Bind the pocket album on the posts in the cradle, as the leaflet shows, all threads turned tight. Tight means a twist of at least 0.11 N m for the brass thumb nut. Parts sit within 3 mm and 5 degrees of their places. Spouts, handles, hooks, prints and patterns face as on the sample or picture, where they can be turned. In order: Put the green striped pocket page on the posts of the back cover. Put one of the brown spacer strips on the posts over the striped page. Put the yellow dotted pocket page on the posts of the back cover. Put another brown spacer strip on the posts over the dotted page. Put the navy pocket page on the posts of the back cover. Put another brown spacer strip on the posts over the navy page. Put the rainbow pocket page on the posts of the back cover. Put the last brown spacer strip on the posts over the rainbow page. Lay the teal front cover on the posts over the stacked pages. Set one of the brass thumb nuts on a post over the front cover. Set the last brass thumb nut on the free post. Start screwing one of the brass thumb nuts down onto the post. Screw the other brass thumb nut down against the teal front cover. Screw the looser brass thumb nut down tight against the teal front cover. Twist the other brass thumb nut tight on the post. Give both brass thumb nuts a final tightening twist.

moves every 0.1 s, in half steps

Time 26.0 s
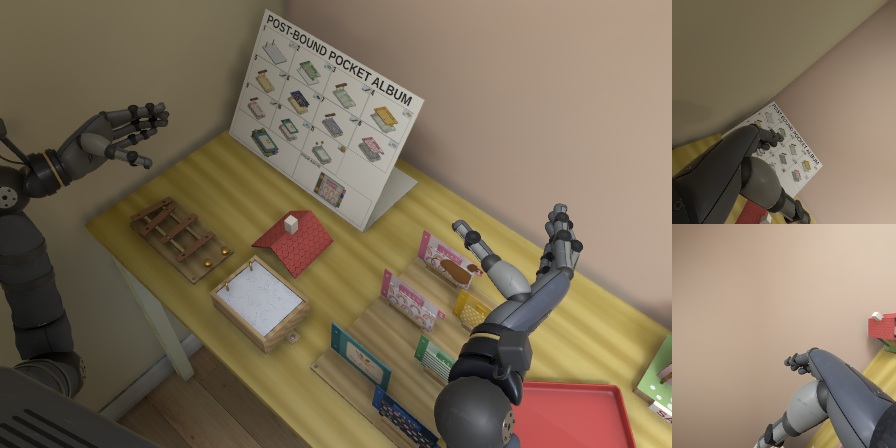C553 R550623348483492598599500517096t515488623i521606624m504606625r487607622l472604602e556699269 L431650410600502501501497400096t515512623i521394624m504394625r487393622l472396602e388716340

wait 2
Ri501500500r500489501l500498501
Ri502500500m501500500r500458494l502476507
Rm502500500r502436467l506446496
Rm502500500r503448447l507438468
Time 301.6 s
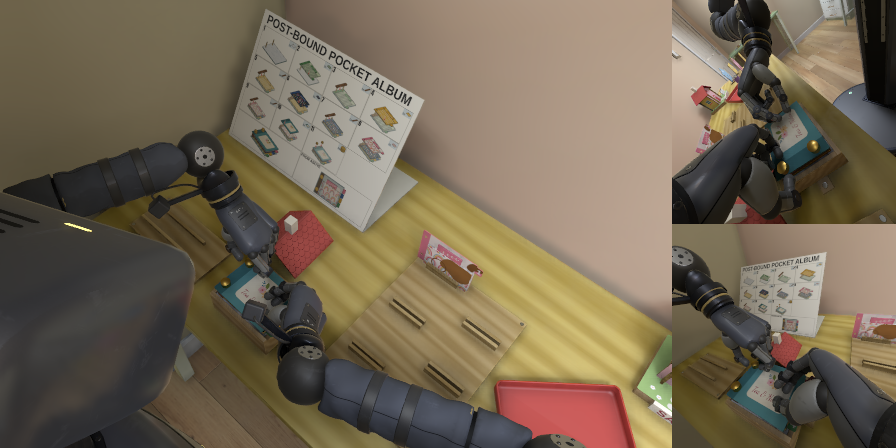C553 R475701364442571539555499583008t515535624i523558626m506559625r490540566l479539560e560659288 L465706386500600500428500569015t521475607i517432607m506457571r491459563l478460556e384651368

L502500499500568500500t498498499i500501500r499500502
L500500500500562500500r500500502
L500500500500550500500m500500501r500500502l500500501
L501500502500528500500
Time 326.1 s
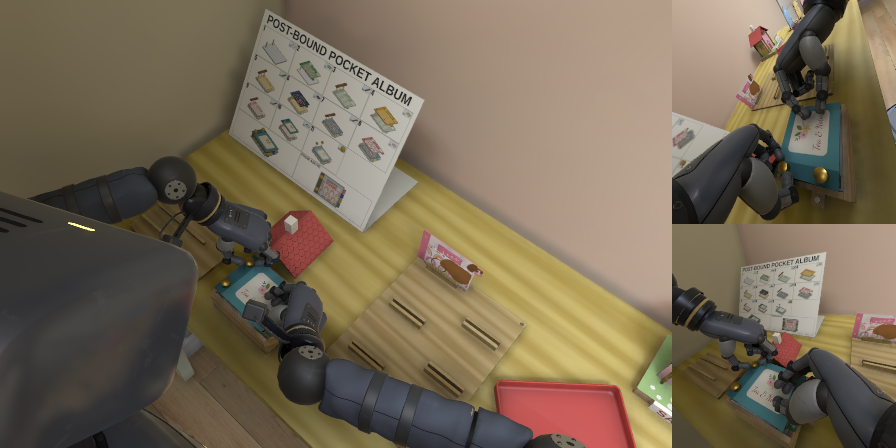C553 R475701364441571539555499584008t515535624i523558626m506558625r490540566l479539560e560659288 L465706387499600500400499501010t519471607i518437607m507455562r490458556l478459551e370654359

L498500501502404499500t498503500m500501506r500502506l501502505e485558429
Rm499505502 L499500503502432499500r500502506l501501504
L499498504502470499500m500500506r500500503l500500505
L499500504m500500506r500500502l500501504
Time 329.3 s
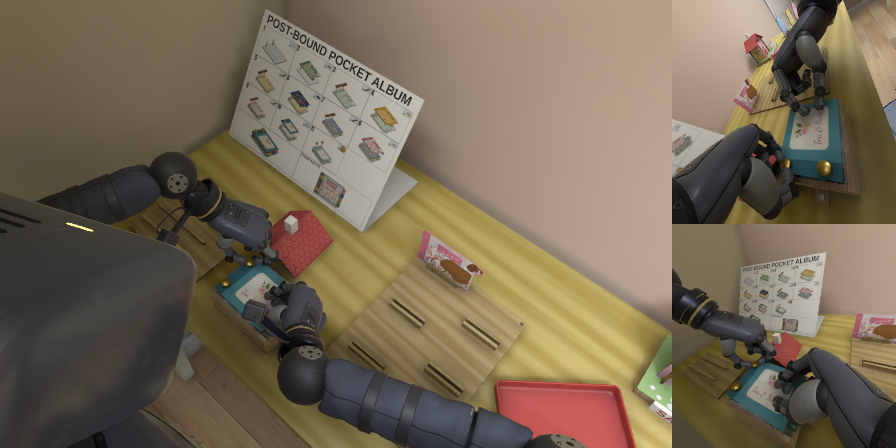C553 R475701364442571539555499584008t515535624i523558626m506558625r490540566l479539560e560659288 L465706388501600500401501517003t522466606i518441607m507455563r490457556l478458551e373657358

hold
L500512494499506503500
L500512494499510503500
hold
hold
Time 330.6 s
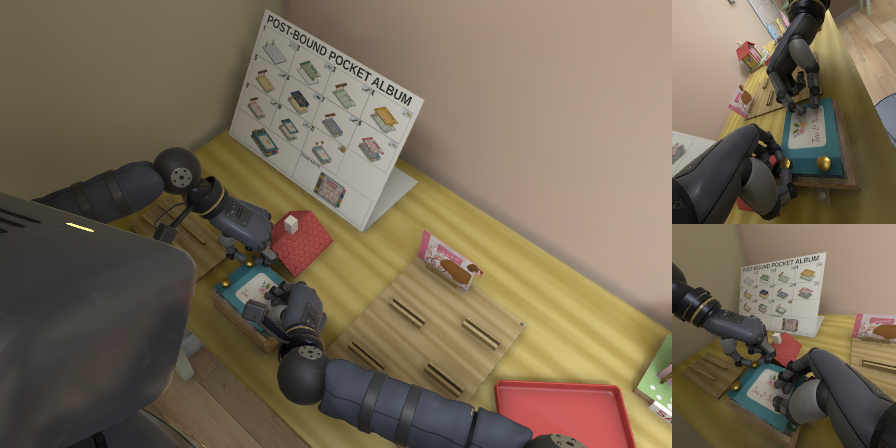C553 R475701364441571539555499584008t515535624i523558626m506558625r490540566l479539560e560659288 L466706388501600500404501527003t519466606i518441607m507455563r490457556l478458551e374657359

hold
L497510492t499484491i503516490
L497506492t499494497i501506497
L499502492t500501500i500499500
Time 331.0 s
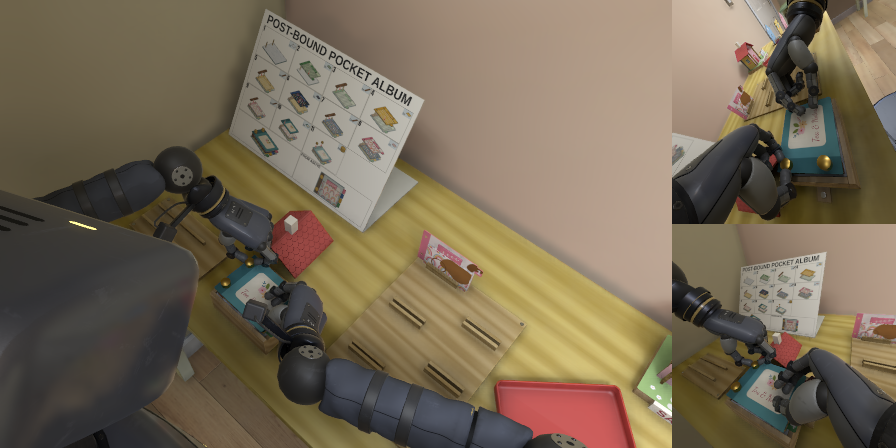C553 R475701364441571539555499584008t515535624i523558626m506558625r490540566l479539560e560659288 L466706388500600500404501527003t518466606i518441607m507455563r490457556l478458551e374657359

Rm500505502 L498500490501496502500t501503500i500498500
L497500492501466502500t501504501i499496500
L497500497501432502500t501504500i500496500
Rm500505502 L498500501500414500500t500506501i499494500m500501505r500500503l500501504
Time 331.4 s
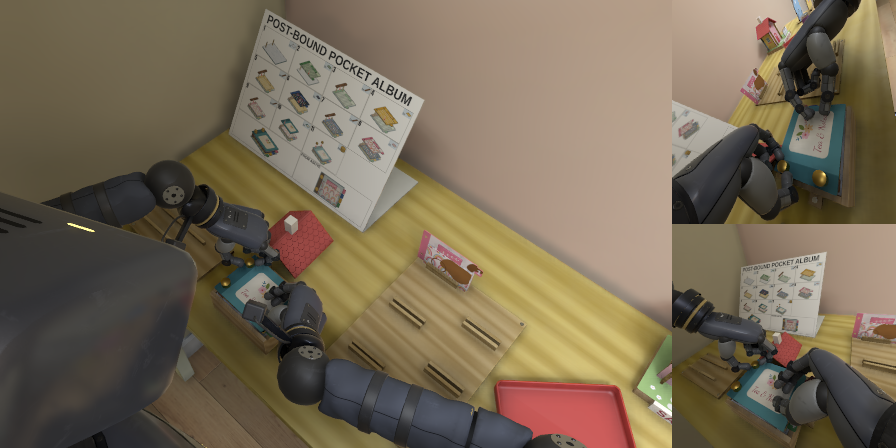C553 R475701364441571539555499584008t515535624i523558626m506559625r490540566l479539560e560659288 L465706387499600499400499502008t519470607i518437607m507455563r490457556l478458551e370657356

L499500503502418499500t499505500i499494500m500502507r500501504l500501503e483528457
L501500502502448499500t498502499i499497500m500501509r500502507l501502506
Lm500500506r500501504l500501503
L501500502500496500500t499499500m500499504r500499504
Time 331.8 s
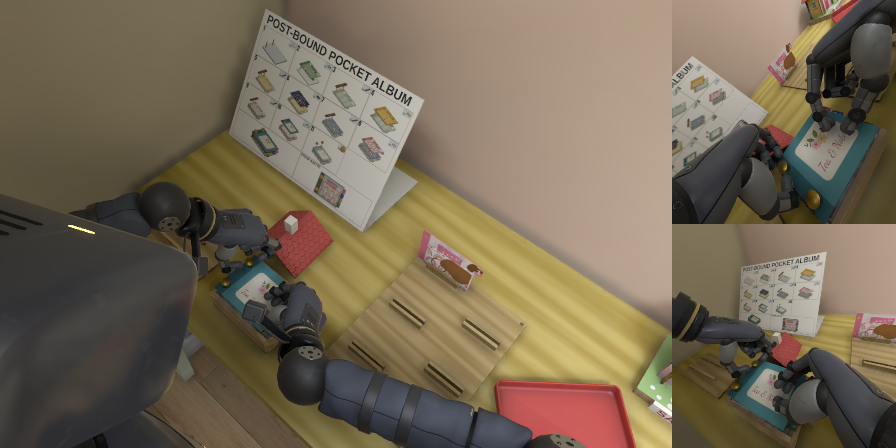C553 R475701364441571539555499584008t515535624i523558626m506559625r490540566l479539560e560659288 L465706387500600500407500463014t517474606i517432607m507457572r490459562l478461556e368662350

Lm500500502r500500502l500500502
Rm500504503 Lm500500502r500500502
L500502500500498500500t500498500i500502500r500502503l501501503
L499502503500486500500t501496499i501504499m499500500r500501501l501500501
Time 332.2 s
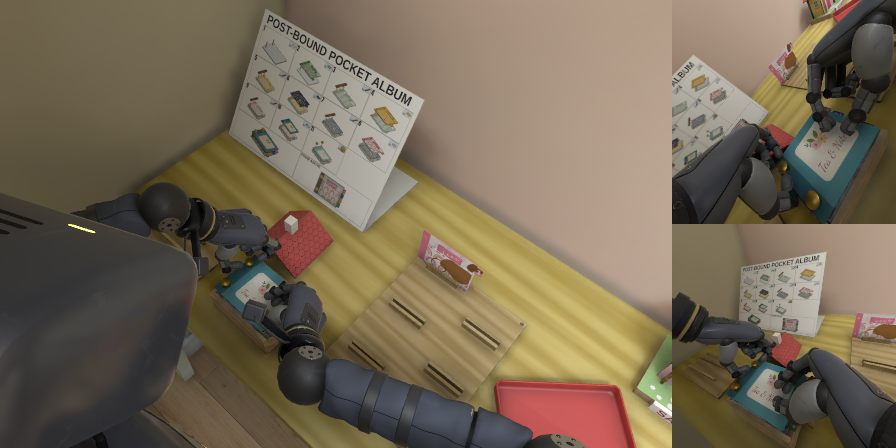C553 R475701364441571539555499584008t515535624i523558626m506559625r490540566l479539560e560659288 L465706387500600500407500462013t517473607i517433607m507457574r490459565l478461558e368662350

L499502503500474500500t500497500i500503500r500501501l501500501
L500506500500480500500t500496499i500504499m500500499
L500508500t501490496i502509496m500500497r500500498l500500498
Rm499504502 L498512501t500500499i500502500m500500501r500500501l500500501
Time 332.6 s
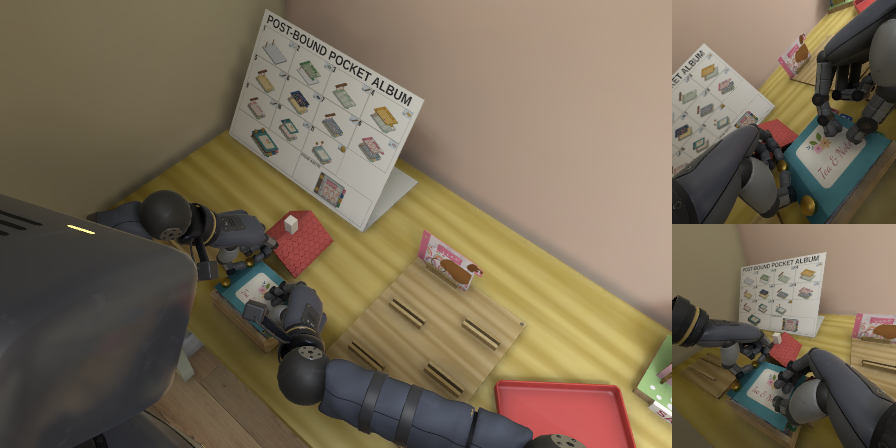C553 R475700364441571539555499584008t515535624i523558626m506559626r490540566l479539560e561659288 L465707387500600500413500451004t518467605i519439605m506457572r490460565l479461558e369664347

L499518503t501495498i501506498m500500499r500500499l500500499
L501524502t502488495i502511495m500500498r500500497l500499498
L498530501t502481492i503516492r500500497l501500497
Rm500502502 L498536501497500503500m500500497r500500497l501500497
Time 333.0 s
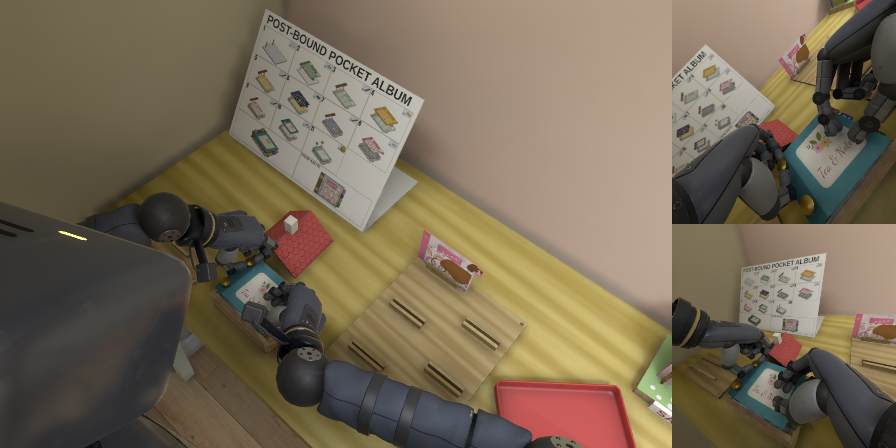C553 R475700363442571540555499584009t515535624i523558626m506561626r490540566l479539560e560659288 L465707387502600501413502451003t518467604i519439605m506457570r490460563l479460556e369664347

L500542500497504503500t502480491i503518491m500500497r500500497l501499498
L501544502497520503500m500500497l500500498
Rm500500501 L501544502495538504500m500500497r500500497l500500498
Rm500499500 L501544502496546506500
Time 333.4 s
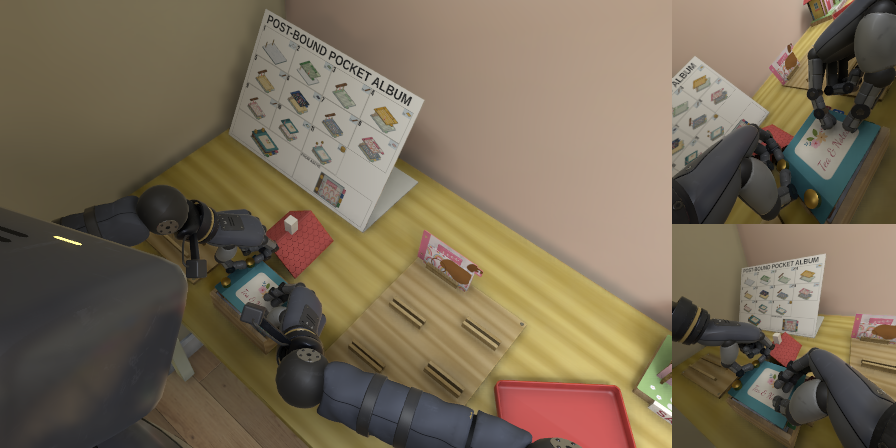C553 R475700363442571540555498583009t515535624i523558626m506561627r490540566l479539560e560659288 L465707387502600501406502466004t520467604i518439605m506457567r490460559l479460554e368662350

L500544500498546505500m500500497r500499497l500499498
Rm500499500 L499544498497530503500
Rm500499500
Rm500499500 Lt499480491m500499498r499499499l500499499
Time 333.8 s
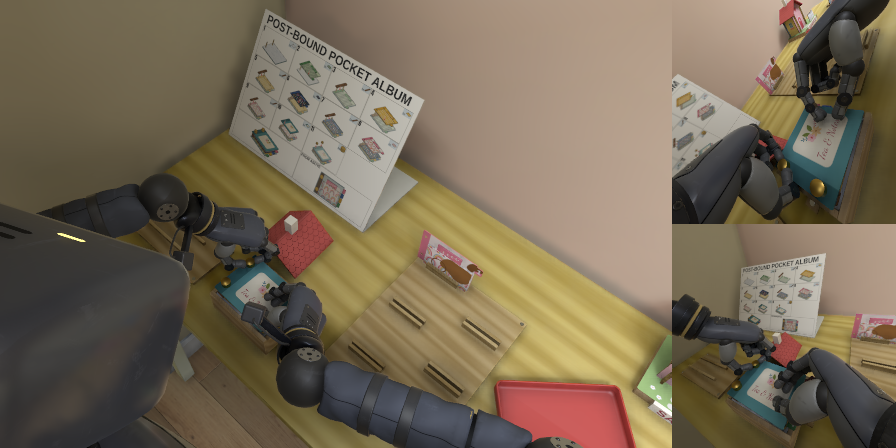C553 R475700363442571540555498583009t515535624i523558626m507560626r490540566l479539560e560659288 L465707388502600501402502482004t522467604i518439605m506457564r490459557l479459552e368658353

Rm500499499
L501544497498506505500
Rm499498499 L501544497498518505500m500499500r500499499
L501544497498530505500
L501544496498536505500
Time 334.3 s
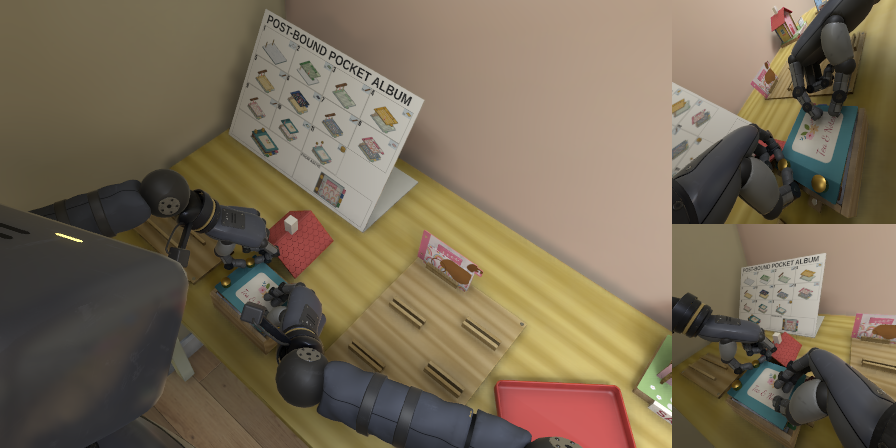C553 R475701363442571540555499583009t515535624i523558626m507560625r490540566l479539560e560659288 L465707388502600501400502493004t523467604i518440605m506455563r490458556l478458551e369657355

Rm499497500 L501544496498536505500
L500542494498524505500
L500542494
hold
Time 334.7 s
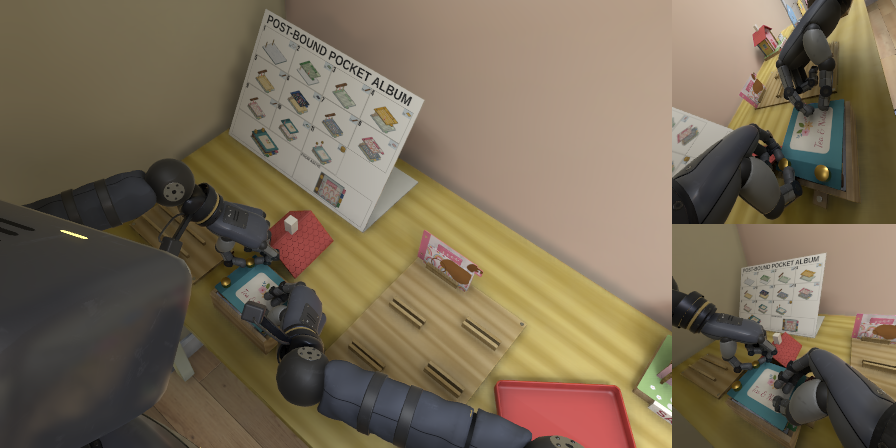C553 R475700364442571540555499583008t515535624i523558626m506559626r490540566l479539560e560659288 L465707388502600501400502508004t525467604i518440605m506455563r490458556l478458551e371656357

Rm500498499
Lt497485494i503514494r500499500
L500534494t499495498i501505498
L500524494t500501500i500499500r500501500
L500516494t500503501i500498500r500501500
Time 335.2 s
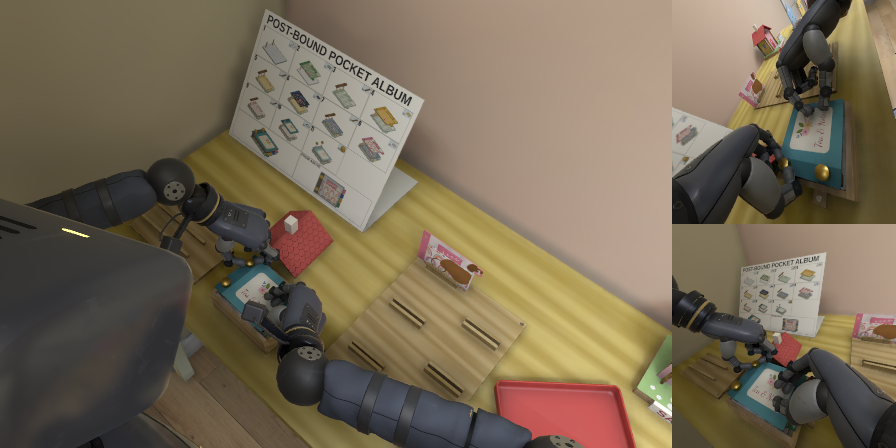C553 R475701364442571540555499583008t515535624i523558626m506558624r490540566l479539560e560659288 L465707388501600500400501508004t526467603i519439604m506455563r490458556l478458551e371656358

L500506494t500504501i500497501
L500498494
Rm499500501 L499494496500496500500t500503501
Rm499501501 L500494500500468500500i499498501
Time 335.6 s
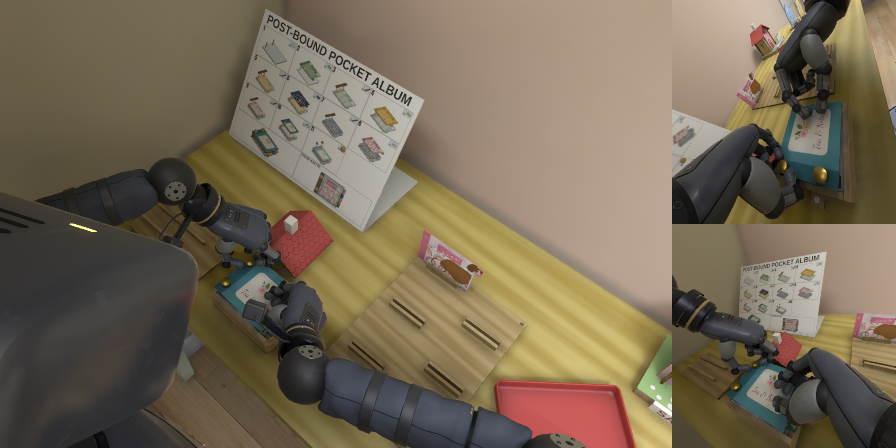C553 R475701364441571539555499584007t515535624i523558626m506557624r490540566l479539560e560659288 L465706387500600500400500508009t525471604i519437605m506455563r490458556l478458551e370656358

L498498501501436502500t496502501i499498501m500501505r500500503l500501501
Rm500501502 L497500499500422500500t495501502i499498502m500500506r500501504l500502505
Rm500502502 L499500498499424498500t494501502i499498502m500500506r500501508l500501504
L502500499500452500500m500500506r500501506l500501503
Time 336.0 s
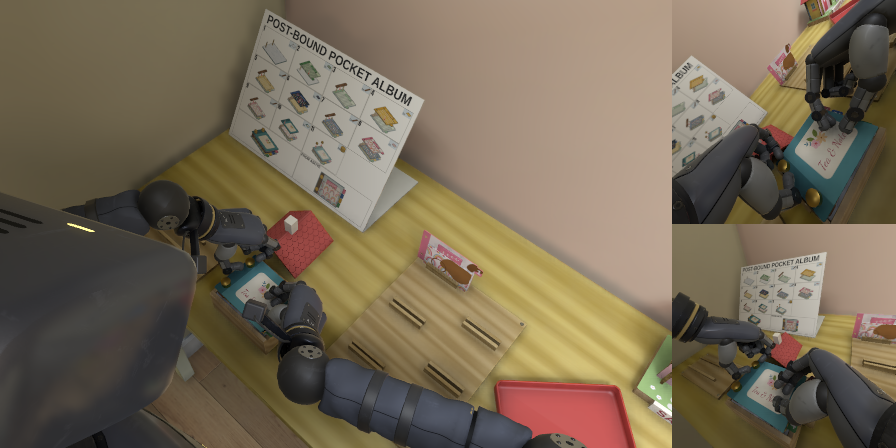C553 R475701364441571539555499584007t515535624i523558626m506557625r490540566l479539560e560659288 L465706387500600499407500464012t521472605i518435607m506456568r490459560l478460554e367660351

L501502502502482499500t497501501m500501505l500500502
Rm500502501 Lm500501504r500500502
Lr500500502l501500502
Rm500503502 Lt500496500i501504500l501501503
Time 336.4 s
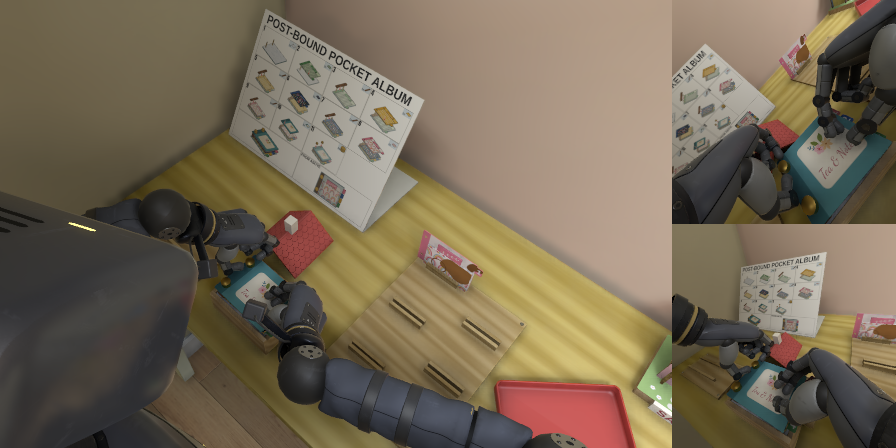C553 R475701364441571539555499584007t515535624i523558626m506557625r490540566l479539560e560659288 L465706387501600500413501451013t518473607i517434608m506457573r490460565l478460557e367661350

L501500502t500495500i501505500
Rm500504502 L499500503499500503500
Lt500497500i500505500
L501502502500500500500i500505500
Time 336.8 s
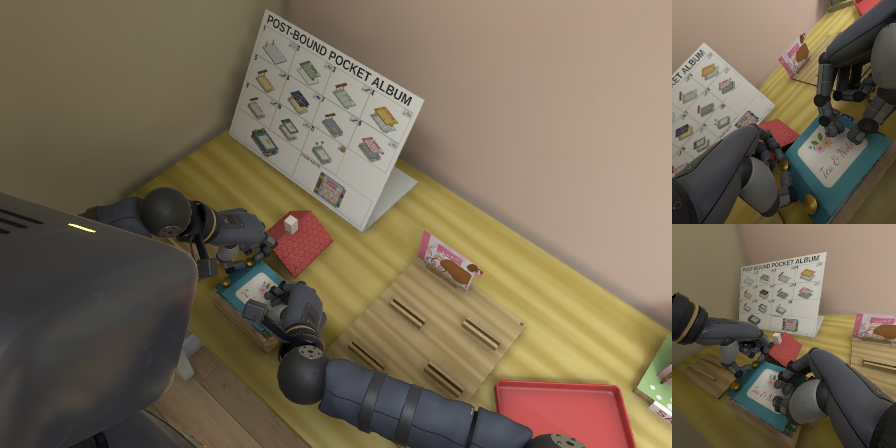C553 R475701364441571539555499584007t515535624i523558626m506557625r490540566l479539560e560659288 L464706387500600500413499451005t518468607i518439608m506457574r490460566l479461559e368661350

Lt500498500i499500500
Rm500504502 L500502500500502500500t500495496i501507496m500500499r500500499l500499499
L500502500500516500500t502486492i503514491m500500497r500500497l500500498
Rm500505502 L501500502500530500500t503480487i505520486l501500497
L503500501500536500500t502481489i504519487m500500497r500500497l501499497
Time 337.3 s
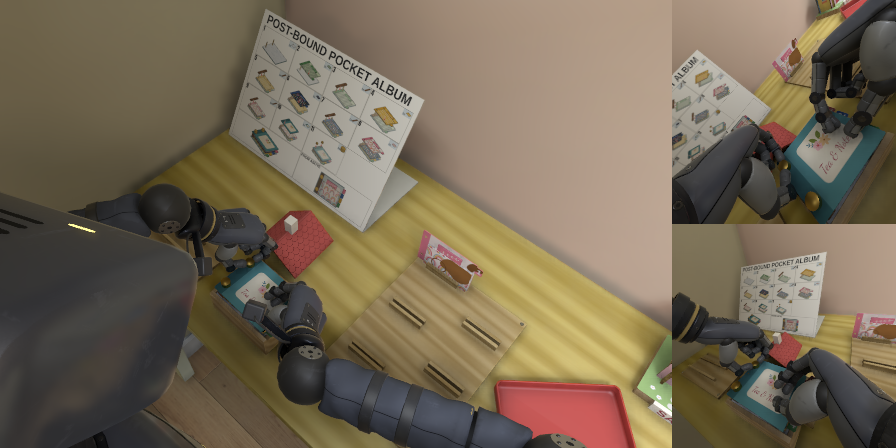C553 R475701364441571539555499584008t515535624i523558626m506557625r490540566l479539560e560659288 L465706387499600500408500461003t518467605i518440607m506457571r490460564l479461558e367659352

L503500501499534498500t502479488i505521487m500500497r500500497l501499497
L502500499499522498500m500500497r500500497
Lm500500497r500500497l500500498
Li505521485m500500497r500500497l500500498
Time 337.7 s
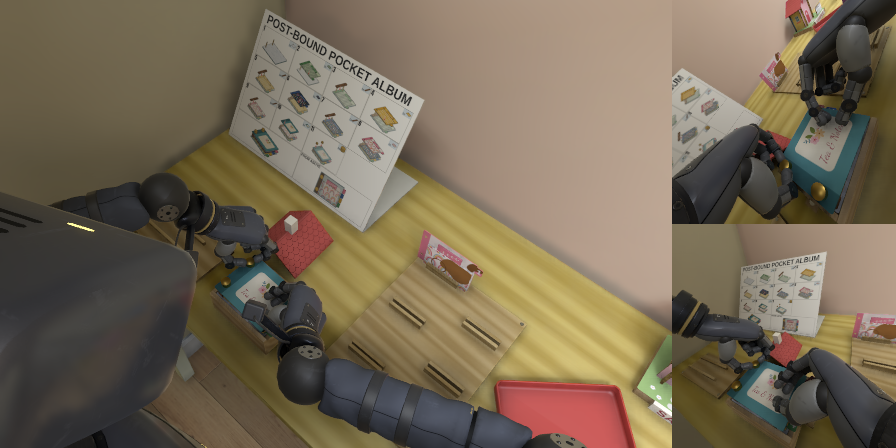C553 R475701364441571539555499584008t515535624i523558626m506558625r490540566l479539560e560659288 L465706388500600500403501476003t520466606i518440608m506457568r490460561l479460555e367657354

Rm500505503
L501502497498502501500t499479487m500500497r500499497l500499498
Rm500506503 L501502497499512503500
L501502497501522502500
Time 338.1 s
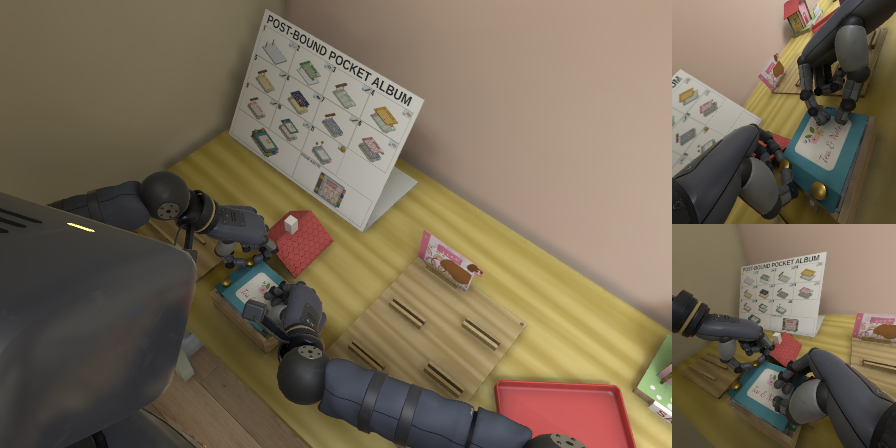C553 R475701364441571539555499584008t515535624i523558626m506558625r490540566l479539560e560659288 L465706388500600500402500478003t520466606i518440608m506457565r490459558l479460552e367656355

L501502497500528500500m500499498r499499499l500499499
L501502497498528501500
L501502496498518501500
Lt499480487i505522484m500499500r500499499
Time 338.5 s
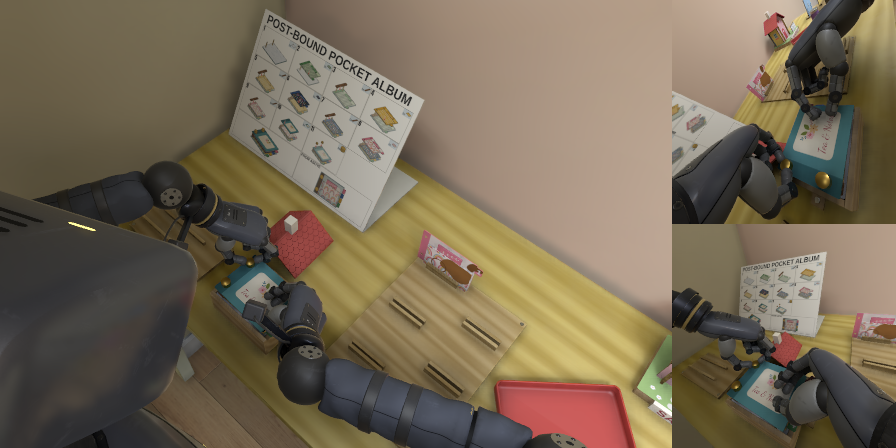C553 R475701364441571539555499584008t515535624i523558626m506558625r490540566l479539560e560659288 L465706388500600500400500496003t520466606i518440608m506456563r490458557l478458551e369655357

Rm500507503
hold
Lt499484492i504517489
Lt499494497i501507497
Lt500501500i500499500
Lt501503501i500498500
Rm500507503 Lt501504500i500497500
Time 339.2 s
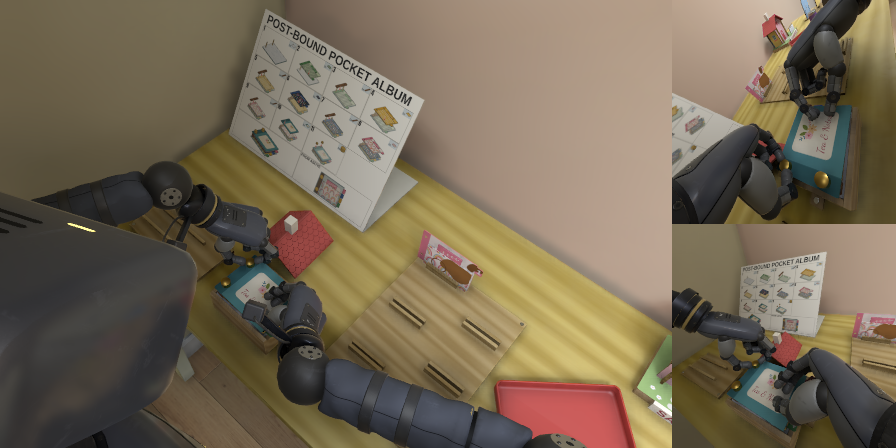C553 R475701364441571539555499584008t515535624i523558626m506558625r490540566l479539560e560659288 L465706388500600500400500497005t520467607i518439609m506455563r490458556l478458551e369655357

L502502499t500505501i499496499
Lt498506500i499494499m500501505r500501504l500502504
Rm500507504 Lt497503500m500502507l500501503
Li500498500m500502507r500502507l501502506
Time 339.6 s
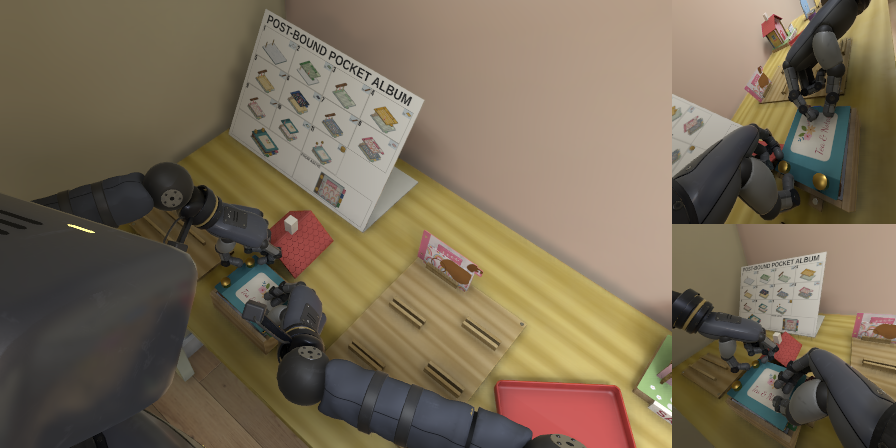C553 R475701364441571539555499584008t515535624i523558626m506558625r490540566l479539560e560659288 L465706387500600500400500497014t519474607i517433608m506456567r490459559l478460554e369655357

Lm500500506r500501505
Lm500500504r500501504l500500503
Lm500500503r500500502l500500502
Rm500507503 Lm500500502r500500502l500500502
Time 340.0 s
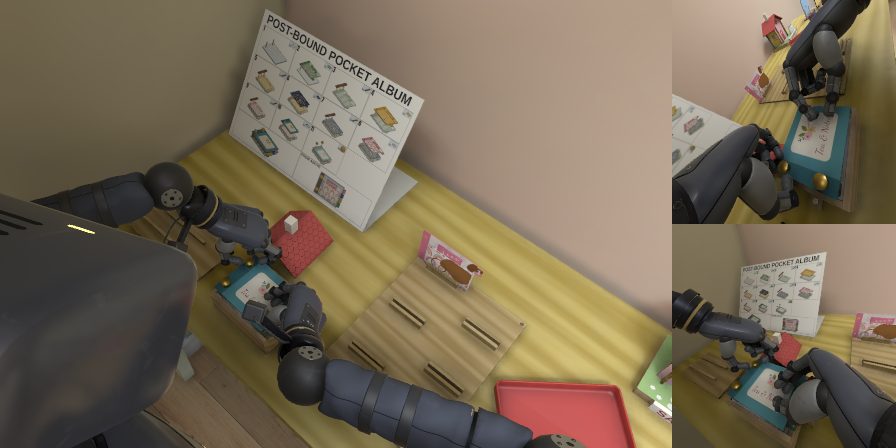C553 R475700364441571539555499584008t515535624i523558626m506558626r490540566l479539560e560659288 L465706387500600500400500497013t518473607i517433608m506457574r490460565l478461559e369655357

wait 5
L499500504
hold
Rm500507502
L500502500
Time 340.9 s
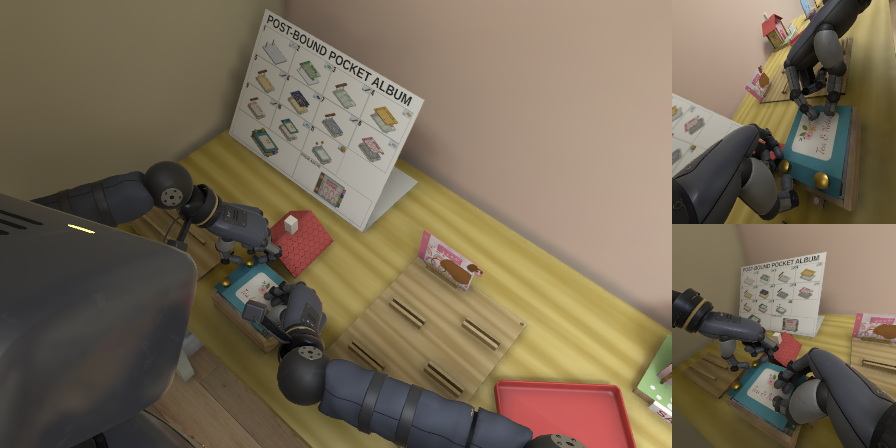C553 R475700364441571539555499584008t515535624i523558626m506558625r490540566l479539560e560659288 L465706388500600500400500497013t518473607i517433608m506457574r490460566l479461559e369655357

L500502500500496500500
L500502500500474500500
L500500500500448500500
L499500498500436500500
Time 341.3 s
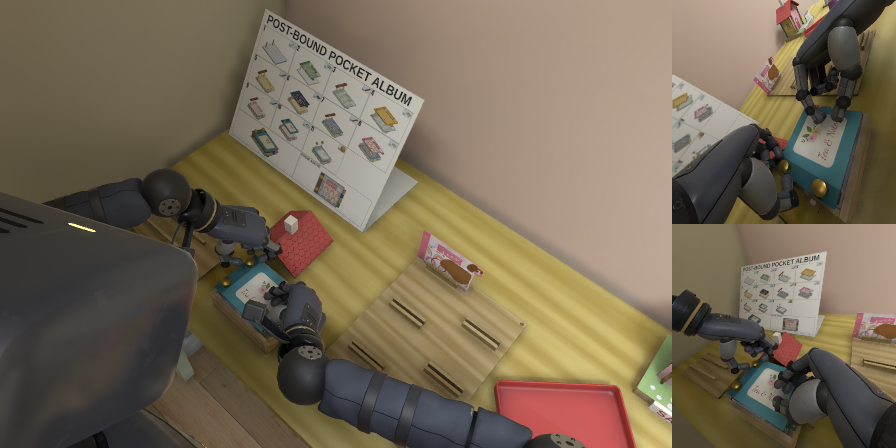C553 R475701364441571539555499584008t515535624i523558626m506559625r490540566l479539560e560659288 L465706387500600500402500478013t518473607i517433608m506457574r490460566l479461559e367656355

L499500498500440500500
Rm500506504 L500500500500462500500
hold
hold
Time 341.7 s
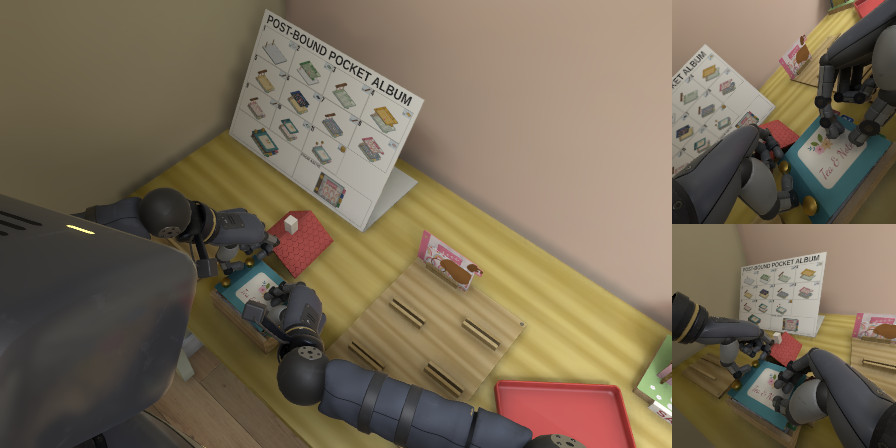C553 R475701364441571539555499584008t515535624i523558626m506559625r490540566l479539560e560659288 L465705387500600500413500451013t518473607i517433608m506457574r490460566l479461559e367660351

Rm500506503
hold
L500494500
L497486499
L490482491500498500500
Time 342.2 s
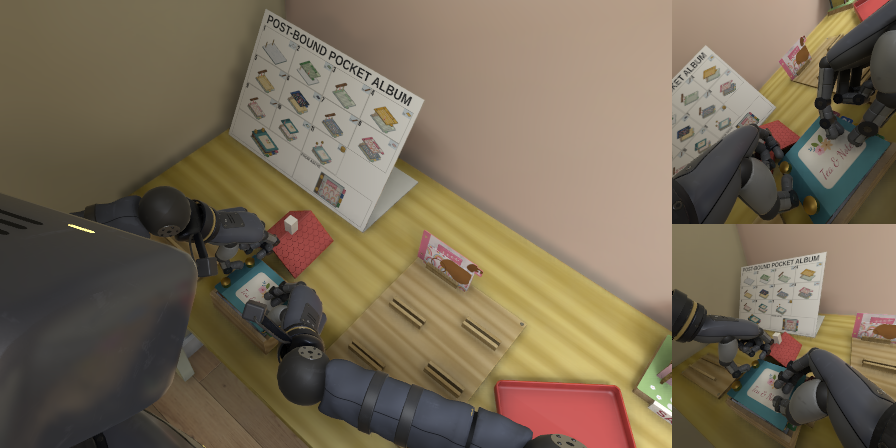C553 R475700364441571539555499584008t515535624i523558626m506558625r490540566l479539560e560659288 L465704387500600500413500451013t518473607i517433608m506457574r490460566l479461559e367660351

L480484480
L466492465500496500500
L459498457
L466508465498496501500
